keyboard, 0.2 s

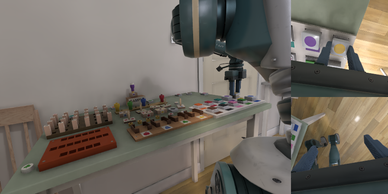R 717 -24 522, 0 100 0, 93 0 -36, 110. L 473 171 731, 0 100 0, 91 0 41, 36. Base. Camera 211, -2 20 98, 100 10 0

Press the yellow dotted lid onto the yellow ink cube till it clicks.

L> f5 w1 x10
